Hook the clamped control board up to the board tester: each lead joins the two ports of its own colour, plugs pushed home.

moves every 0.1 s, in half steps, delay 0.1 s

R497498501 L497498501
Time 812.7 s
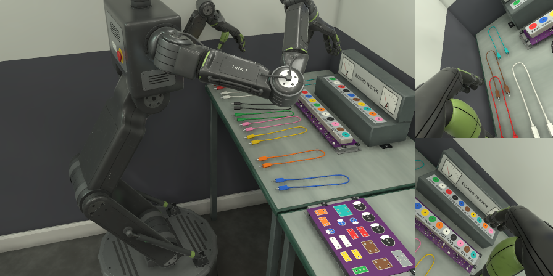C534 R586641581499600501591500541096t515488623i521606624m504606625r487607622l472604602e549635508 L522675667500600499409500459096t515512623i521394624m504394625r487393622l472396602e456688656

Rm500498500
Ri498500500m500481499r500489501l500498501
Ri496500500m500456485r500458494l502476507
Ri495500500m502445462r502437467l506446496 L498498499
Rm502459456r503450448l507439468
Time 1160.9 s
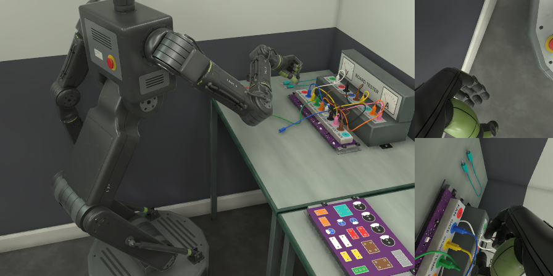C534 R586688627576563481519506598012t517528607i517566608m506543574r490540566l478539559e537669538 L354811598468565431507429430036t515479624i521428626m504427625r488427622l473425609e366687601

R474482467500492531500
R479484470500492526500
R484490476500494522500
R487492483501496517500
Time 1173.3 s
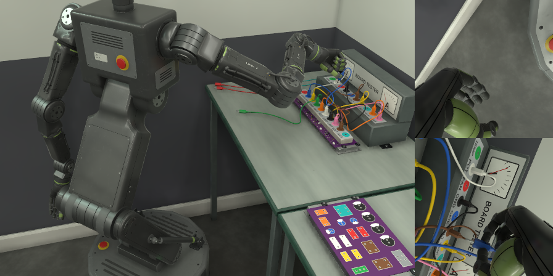C534 R626677611569546444559510580001t518534606i520556607m506545562r490543556l478542550e555657548 L348811569494565424531429436036t515479624i521428626m504427625r488427622l473425609e358687576

R549520519499516476500
R546532517498510480500
R537534512499506487500
R526528507500504493500
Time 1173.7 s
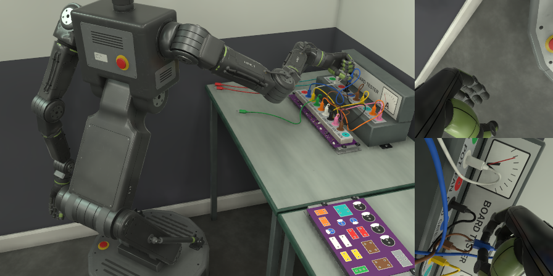C534 R636682615569535437567501574001t517535606i521556608m506545562r490543556l478542550e552660560 L348811569494565424531429436036t515479624i521428626m504427625r488427622l473425609e358687577

R512514503
Rt503509496i500492495
R500500500t503506498i499494497
R500500500498500499500t502505498i498495498
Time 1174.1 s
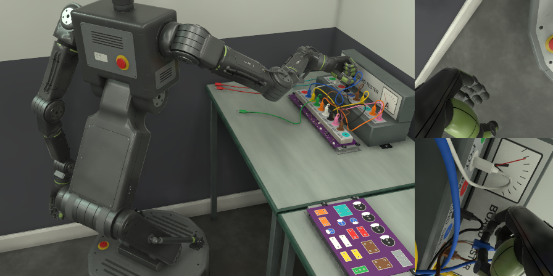C534 R638684615569535436568500573001t518534606i521556608m506545562r490543556l478542550e552660562 L348811569494565424531429436036t515479624i521428626m504427625r488427622l473425609e358687577

hold
R497498501i501496498
hold
R498500499t501506497i501495497m500500501l501500501
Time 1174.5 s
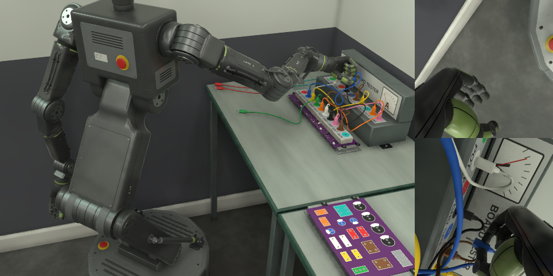C534 R638684615569534436568500573002t519534607i519556608m506545562r490543556l478542550e552660562 L348811569494565424531429436036t515479624i521428626m504427625r488427622l473425609e358687577

R500506500498500499500t501508496i501493496
R500514500495500497500t501509496i501492496
R499518502494500498500
R499518502494500498500
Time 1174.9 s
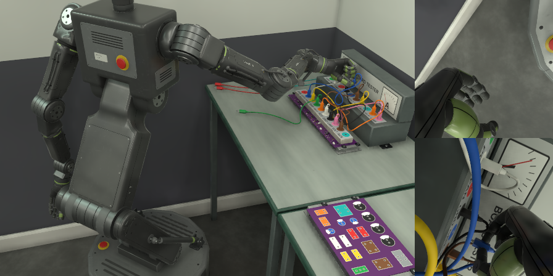C534 R638687615569531435568501573002t519534607i519556608m506545563r490543556l478542551e551661563 L348811569494565424531429436036t515479624i521428626m504427625r488427622l473425609e358687577

R501514503495500497500
R500512500495500497500m500500499
R499506502
hold
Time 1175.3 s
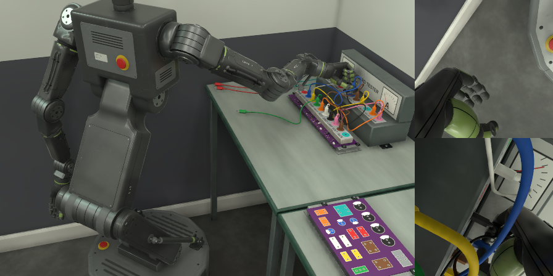C534 R638690615570528434568503573002t519534607i519556608m506545562r490543556l478542551e550661565 L348811569494565424531429436036t515479624i521428626m504427625r488427622l473425609e358687577

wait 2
R498498499
hold
R498502499498500496500t501510495i502491495
R497504501496500491500
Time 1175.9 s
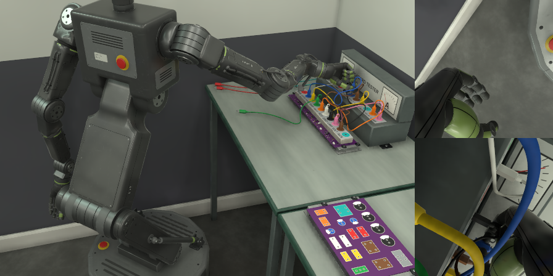C534 R638690615570528434568502573002t519534607i519556608m506545562r490543556l478542551e550662565 L348811569494565424531429436036t515479624i521428626m504427625r488427622l473425609e358687577

R496506502
R497504501499500497500t500510495
R497506501
R499506502
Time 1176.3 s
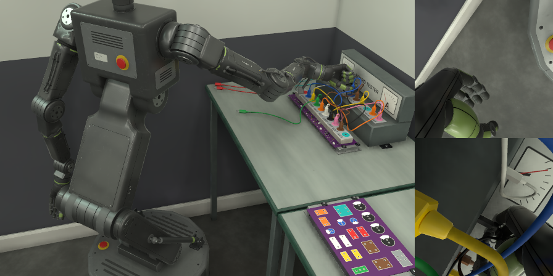C534 R638691615571524434568501573001t518534606i519556608m506545562r490543556l478542551e549662565 L348811569494565424531429436036t515479624i521428626m504427625r488427622l473425609e358687577

R499506502t501510495i501490495
Rt502512494i502488493
R498508499t502514493i502486492
R500508500t503516491i504485490
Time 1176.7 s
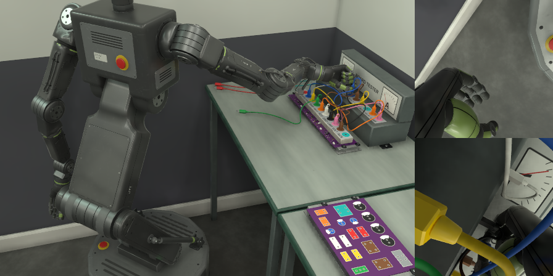C534 R638692615571524434568500573001t517535606i519556608m506545562r490543556l478542551e549662566 L348811569494565424531429436036t515479624i521428626m504427625r488427622l473425609e358687577

R500508500t503518490i503483489
Rt504519489i504482488
hold
hold
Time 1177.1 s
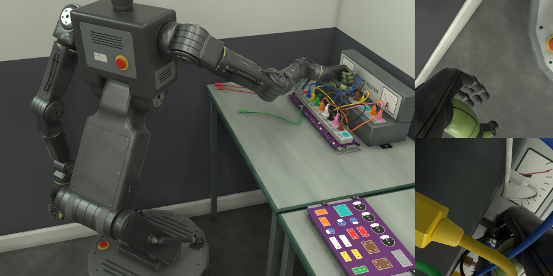C534 R638692615571524434568500573000t516535606i519556608m506545562r490543556l478542551e549663566 L348811569494565424531429436036t515479624i521428626m504427625r488427622l473425609e358687577

hold
R499508502
R499510502
R500512500
R500514500
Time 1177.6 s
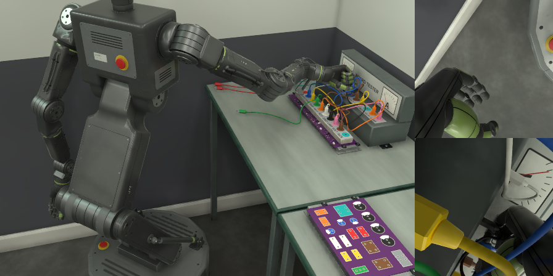C534 R638692615571524434568500573000t516536606i519556608m506545562r490543556l478542551e549663566 L348811569494565424531429436036t515479624i521428626m504427625r488427622l473425609e358687577

R500516500
R500518500
hold
hold
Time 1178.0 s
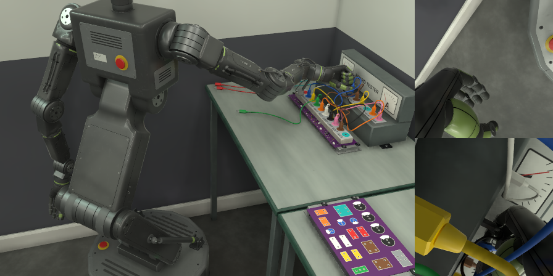C534 R638692616571524434568500573000t515536606i519556608m506545562r490543556l478542551e549663567 L347811569494565424531429436036t515479624i521428626m504427625r488427622l473425609e358687577

R498504499
R497494498
R498494496
R498494499
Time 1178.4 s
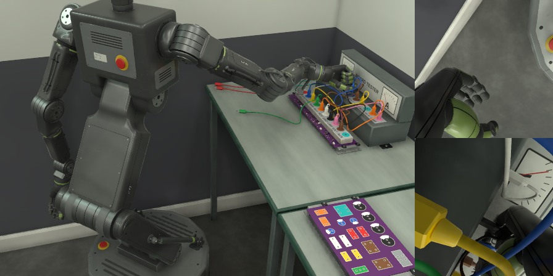C534 R638692615571524434568500573000t516535606i519556608m506545562r490543556l478542551e549663566 L348811569494565424531429436036t515479624i521428626m504427625r488427622l473425609e358687577

Rt503515492i503485491l500500499
Rt502510495i502489494r499501499l500501499
Rt502509496i502491495
hold
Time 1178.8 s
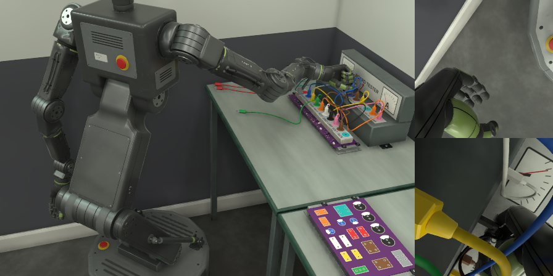C534 R638691615571524434568501573000t516535606i521556608m506545562r490543555l478542550e549663565 L348811569494565424531429436036t515479624i521428626m504427625r488427622l473425609e358687576

R500498500
hold
hold
R498484499504500505500
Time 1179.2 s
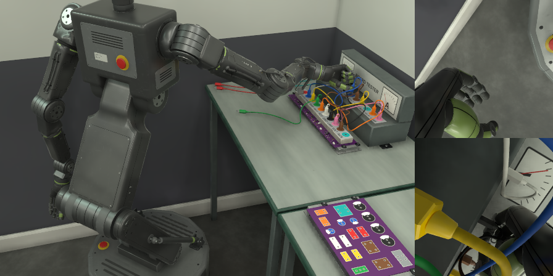C534 R638691615571524434568501573001t516535606i520556608m506545562r489544555l478543550e549662565 L348811569494565424531429436036t515479624i521428626m504427625r488427622l473425609e358687576

R499470497508500510500
R501466498510500511500
R500470500509500508500
R500480500504500505500
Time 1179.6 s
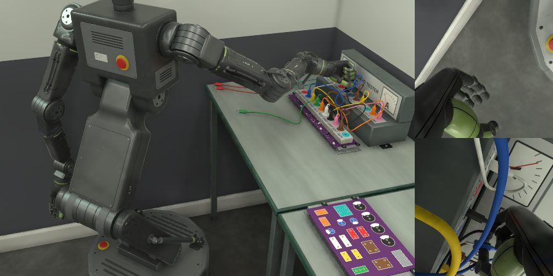C534 R638686615569532435568501573001t516535606i520556608m506545562r489544555l478543550e551661562 L348811569494565424531429436036t515479624i521428626m504427625r488427622l473425609e358687577

hold
R497498501500500500500
R497498501
hold
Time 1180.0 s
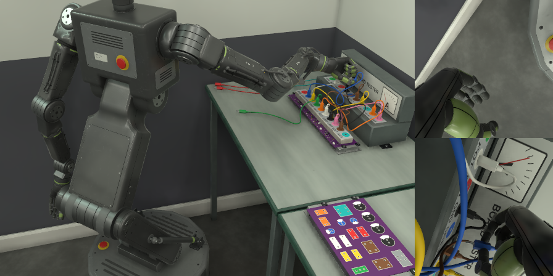C534 R638685615569534436568501573001t516535606i520556608m506545562r489544555l478543550e552660562 L348811569494565424531429436036t515479624i521428626m504427625r488427622l473425609e358687577

R499498502501500498500
R499506502505500492500
R499514502511500486500
R500518500513498482500
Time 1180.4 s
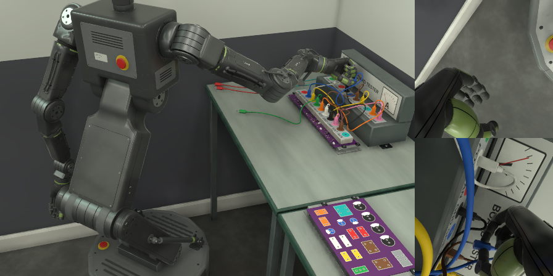C534 R638687615570533437568494573001t516535606i520556608m506545562r489544555l478543550e551662561 L348811569494565424531429436036t515479624i521428626m504427625r488427622l473425609e358687577

R500516500515498481500
R500514500512500481500
R500512500510500485500t502508496i500491495l500499501
hold
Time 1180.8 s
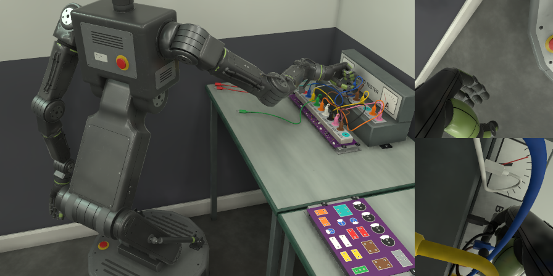C534 R639690615575529441566479572001t516535606i519556608m506545562r489544555l478542550e549664561 L348811569494565424531429436036t515479624i521428626m504427625r488427622l473425609e358687576

hold
R499498502501500498500i502492496l501500500
hold
R499498502500500500500
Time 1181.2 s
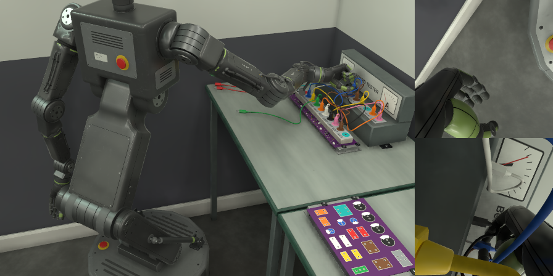C534 R639690615575529441565477572001t516534606i519556608m506545562r489544555l478542551e549665561 L348811569494565424531429436036t515479624i521428626m504427625r488427622l473425609e358687577

hold
R497498501497500501500
R496500502493500500500t502510496i500491495
R497504505488500500500
